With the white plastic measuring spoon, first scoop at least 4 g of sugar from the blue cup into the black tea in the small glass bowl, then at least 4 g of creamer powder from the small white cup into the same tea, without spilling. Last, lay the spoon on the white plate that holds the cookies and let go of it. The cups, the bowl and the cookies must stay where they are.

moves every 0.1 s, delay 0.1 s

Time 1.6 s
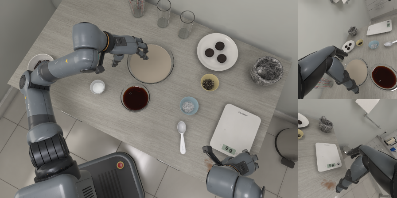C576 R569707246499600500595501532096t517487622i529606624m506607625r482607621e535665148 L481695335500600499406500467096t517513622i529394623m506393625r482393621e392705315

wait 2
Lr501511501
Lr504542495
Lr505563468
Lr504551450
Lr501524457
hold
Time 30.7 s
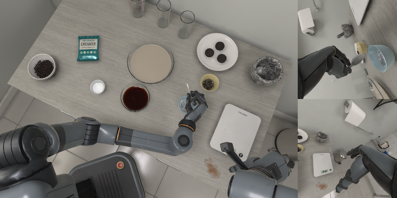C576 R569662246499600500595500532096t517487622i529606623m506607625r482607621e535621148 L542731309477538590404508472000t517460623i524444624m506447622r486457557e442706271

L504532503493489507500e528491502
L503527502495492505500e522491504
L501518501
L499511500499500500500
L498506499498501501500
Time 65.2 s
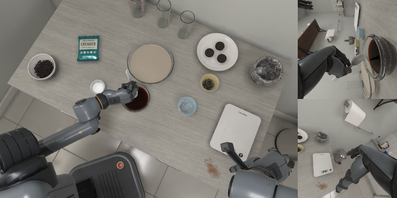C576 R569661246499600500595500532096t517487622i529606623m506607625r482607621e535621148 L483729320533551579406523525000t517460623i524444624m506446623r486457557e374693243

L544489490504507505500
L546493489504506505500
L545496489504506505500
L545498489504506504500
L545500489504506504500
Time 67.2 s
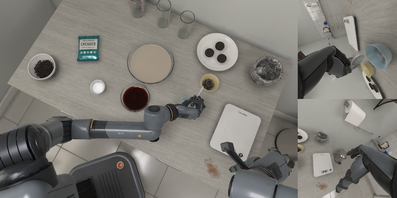C576 R569662246499600500595501532096t517487622i529606623m506607625r482607621e535621149 L546736305545542579415494552000t517460623i524444624m506446623r486457557e419710266

L500520497e502500497
L502510498e502499504
L503504499e503500504
L502502500500500501500e502500504
L499503500501500502500e500500503
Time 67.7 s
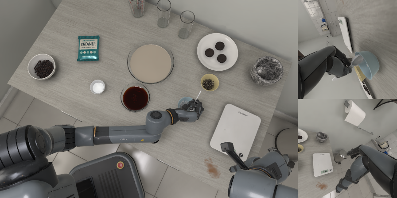C576 R569662246499600500595501532096t517487622i529606623m506607625r482607621e535621148 L547743304543542580414494550000t517460623i524444624m506446623r486457557e421710266

L497503501501500502500e499499503
L496504502501500502500e498499503
L496503502502500503500e498499505
L495502502502500504500
L495500504503500505500
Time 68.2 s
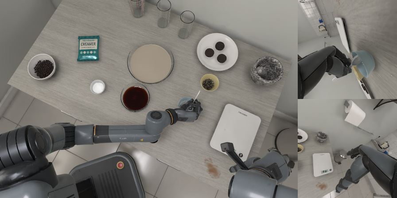C576 R569662246499600500595501532096t517487622i529606623m506607625r482607621e535621148 L546745305541542581414489550000t517460623i524444624m506446623r486457557e420709268

L494499504503500505500
L494499503503500505500
L493500503502500504500
L494499503502500504500
L495499503502500504500
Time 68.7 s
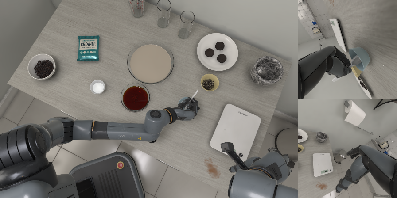C576 R569662246499600500595501532096t517487622i529606623m506607625r482607621e535621148 L542745307538541583415479549000t517460623i524444624m506446623r486457557e418708273

L496498503503500504500
L496498502503500504500
L498498501503500506500
L500498500504499508500
L502499499506499510500
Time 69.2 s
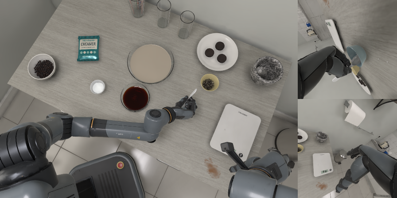C576 R569662246499600500595501532096t517487622i529606623m506607625r482607621e535621148 L540744309534540585418468548000t517460623i524444624m506446623r486457557e419707277

L503499498507500512500
L503499498507500513500
L504499497507500513500
L505498497507500512500
L505499497507500511500
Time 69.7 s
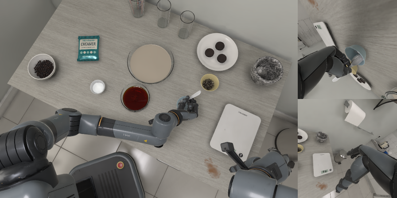C576 R569662246499600500595501532096t517487622i529606623m506607625r482607621e535621148 L542743308525535590428444542000t517460623i524444624m506446623r486457557e428706279

L504500497506500511500
L503499497505499510500
L503499498505499509500
L504499498505500508500
L505499497504500508500
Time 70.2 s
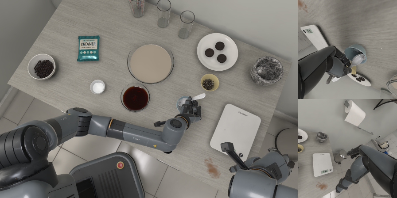C576 R569662246499600500595501532096t517487622i529606623m506607625r482607621e535621148 L544743306519528594440427534000t517460623i524444624m506446623r486457557e437705279

L506498496504500508500
L508497495505500507500
L508497495505500508500
L508497495506500511500
L508498494507500512500
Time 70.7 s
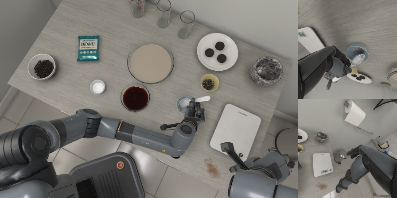C576 R569662246499600500595501532096t517487622i529606623m506607625r482607621e535621149 L547741304515522596453416527000t517460623i524444624m506446623r486457557e447703277

L507498495506500511500
L506499497505500510500
L505500497505500509500
L504500497505500508500
L504500497505500508500
